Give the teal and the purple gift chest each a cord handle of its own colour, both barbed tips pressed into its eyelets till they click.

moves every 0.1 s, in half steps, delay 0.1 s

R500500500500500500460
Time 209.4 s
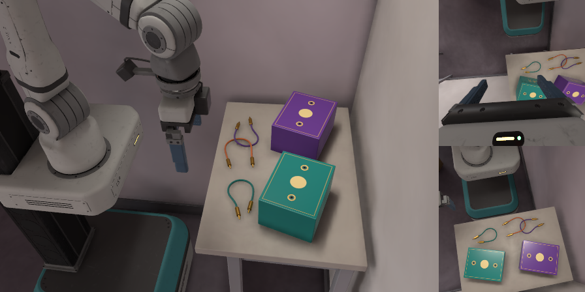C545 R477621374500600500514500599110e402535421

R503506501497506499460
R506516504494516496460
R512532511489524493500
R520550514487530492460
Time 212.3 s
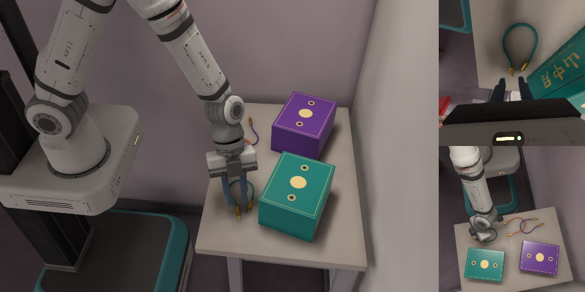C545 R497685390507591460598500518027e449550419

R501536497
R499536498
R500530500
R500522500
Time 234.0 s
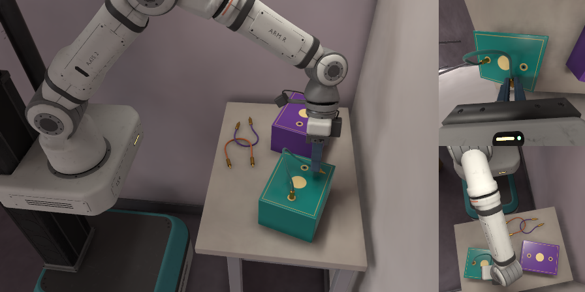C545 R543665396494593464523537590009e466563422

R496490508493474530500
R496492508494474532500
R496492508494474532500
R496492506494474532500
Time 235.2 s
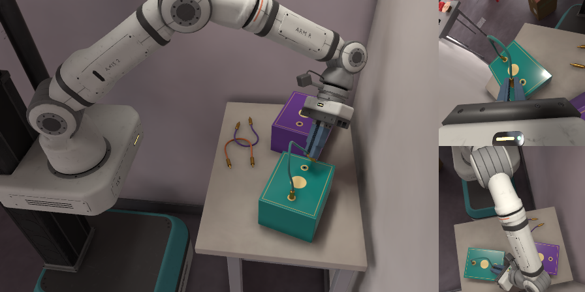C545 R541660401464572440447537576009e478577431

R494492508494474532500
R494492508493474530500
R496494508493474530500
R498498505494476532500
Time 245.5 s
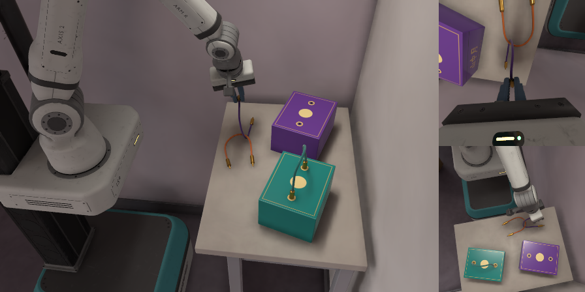C545 R502667466515596525402517494009e434543435

R492436496473470490500
R492422496473470490500
R492418496473472490500
R496420495473472490500
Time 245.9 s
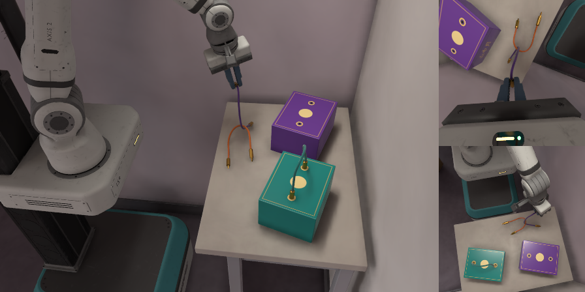C545 R500653465518598510407520470009e423539435

R502418493471472489500
R508412487471474489500
R514408474471474489500
R523408462471476489500
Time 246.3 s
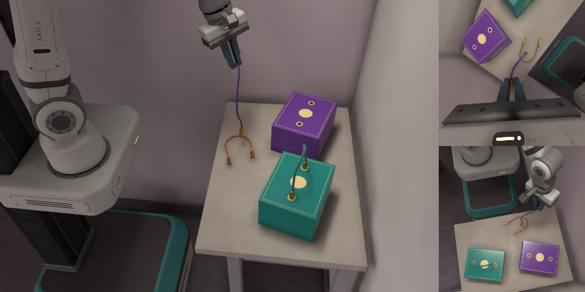C545 R501636464525597495416519449009e412536433

R534412458468476488500
R547420465468476488500
R563430480470476487500
R577442497470476487500
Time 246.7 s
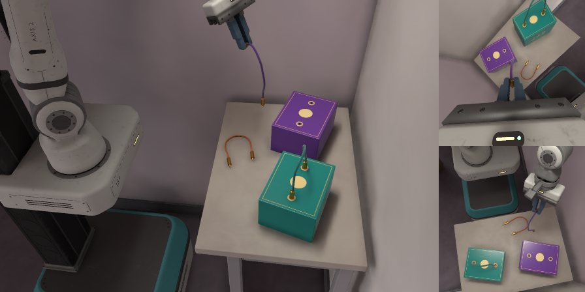C545 R509618456535591480428513432009e408535431

R587458506471474485500
R590478509471476483500
R585504507475478483500
R577528507477480483500
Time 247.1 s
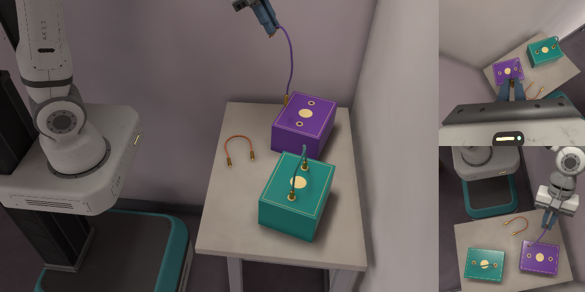C545 R526611457549582469441504419009e416537435

R568546506483484482500
R558554508487486481500
R546566505490488482500
R535578503490490482500
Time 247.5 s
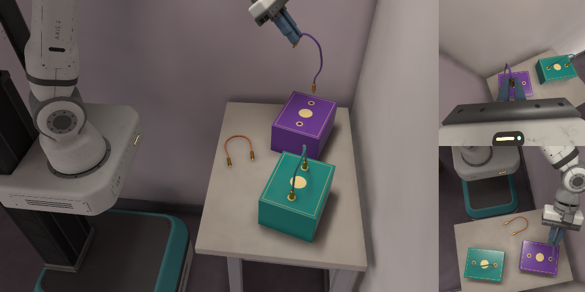C545 R540620458561571466451500413009e426540440

R521592495492492484500
R512600485492494484500
R502600463490496482500
R494596447489496481500
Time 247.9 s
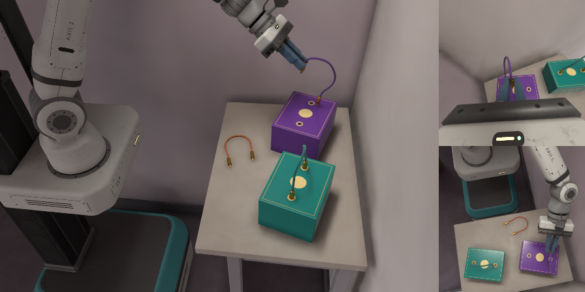C545 R544639456571561465456500410009e435545445

R488588441489496481500
R483578445491496480500
R486556460493494481500
R490534476495494485500
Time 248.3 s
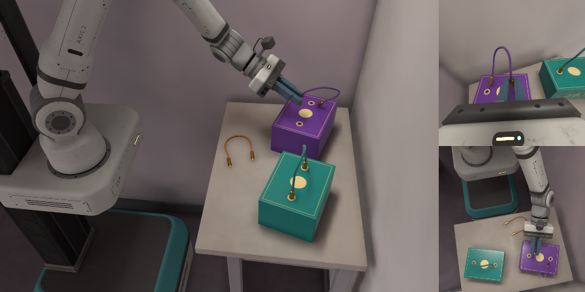C545 R541657445579549463458499409009e445550446

R494514489497496491500
R497504497
hold
hold
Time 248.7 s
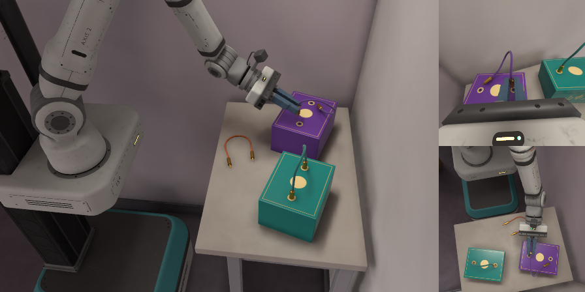C545 R540659443583543465461500408009e449553447

hold
R500500500
hold
R502506499
R507518495
R509524495
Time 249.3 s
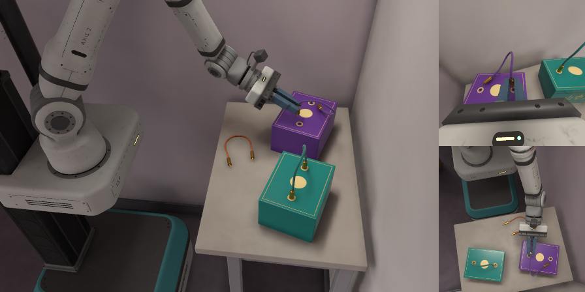C545 R540660443583543465461500408009e449553447

R507524495
R502520499
R500516500
R500512500
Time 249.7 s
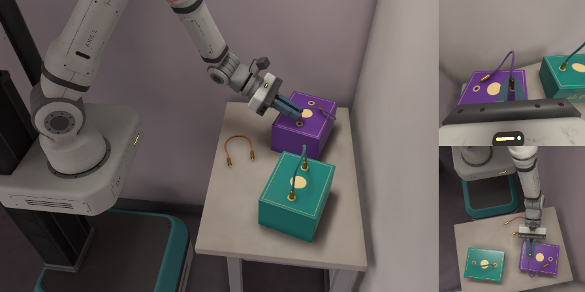C545 R541665442583543465461500408009e454556448

hold
hold
hold
hold
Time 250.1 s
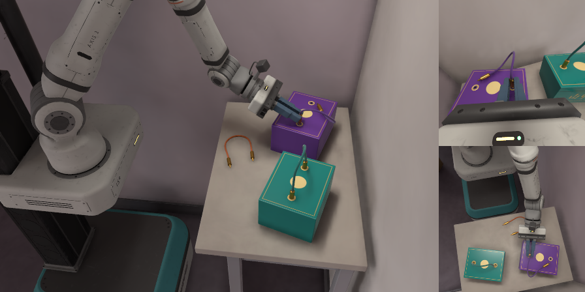C545 R542666442583543465461500408009e455557448

R500510500501500504500
R502518499
R504524499502500506500
R504526499
R504524499502500506500
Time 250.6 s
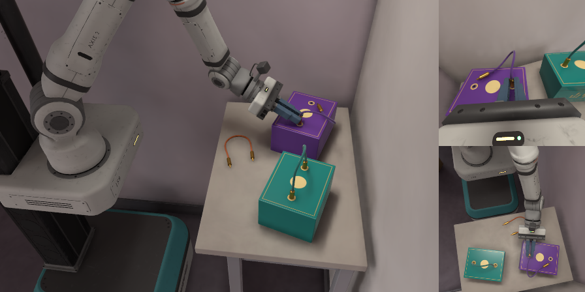C545 R542668442583544465461500408009e456558449

R504526499
hold
R504526499
R504524499505500507500
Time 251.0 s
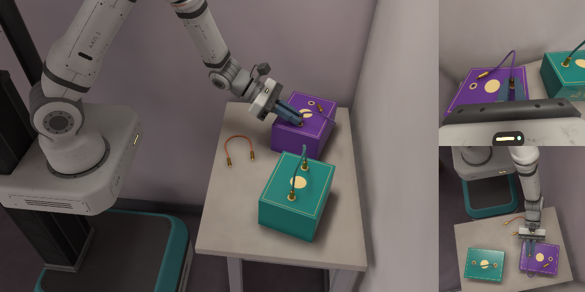C545 R542669442583543464460500408010e457559449

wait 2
R504526499
R504530499503500509500
R504530499
R504528499
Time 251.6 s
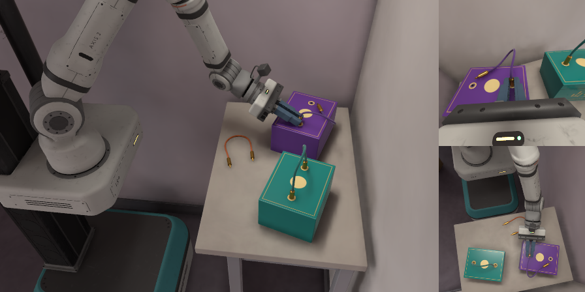C545 R542669442582544464460500408009e457559449

hold
hold
R502512499501498504500
R500500500500498500500
R500498500499498498500
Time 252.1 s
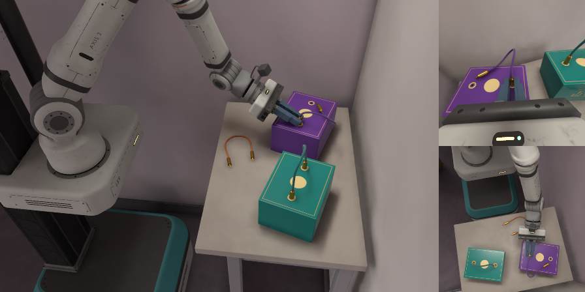C545 R542669442582544464460500408009e457559449

hold
hold
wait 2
R500500500500500500510
R500502500
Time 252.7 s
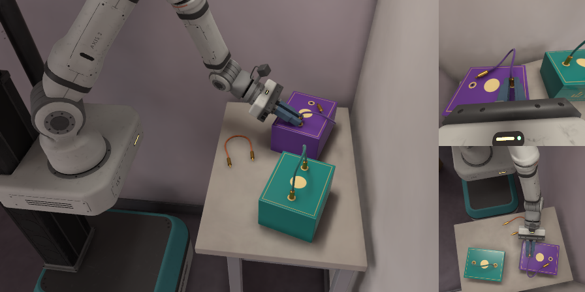C545 R542669442583544465461500408009e457559449

hold
R498502501500502500514
R496498501503504501500
R493496505504506505500
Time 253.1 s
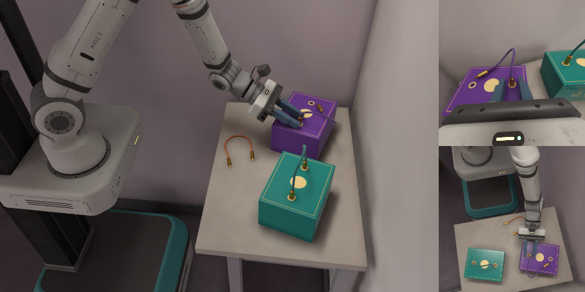C545 R542669442582544464460500408028e457559449

R487490506508514510500
R481486507513522514500
R478482510517528518500
R478480510520530521500
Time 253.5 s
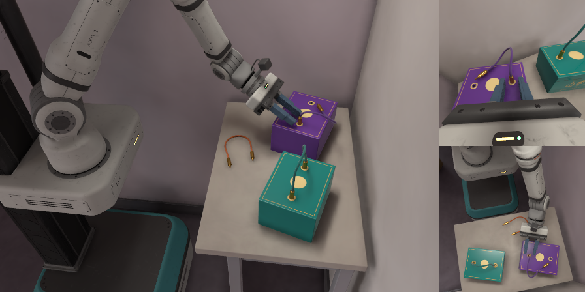C545 R539667443574552458450503414028e453557450

R484484514522528522500
R494486513524528521500
R508492512524528521500
R519496512524526521500
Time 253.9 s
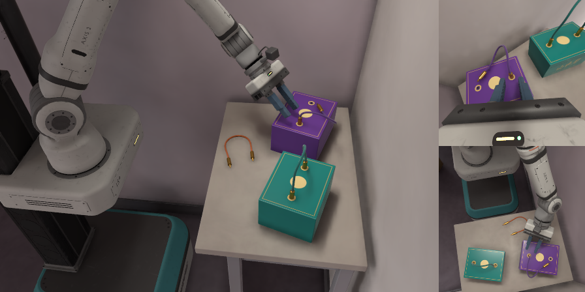C545 R537664446557569454433506426028e448553449

R526498514526526521500
R528498514526526521500
R530498513526524521500
R530500513528522520500
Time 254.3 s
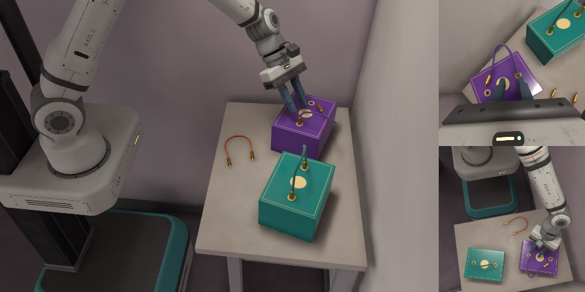C545 R542663448537583459419507441028e452555447

R529500511528522520500
R527500512530522519500
R527500512530520519500
R527500512532518519500
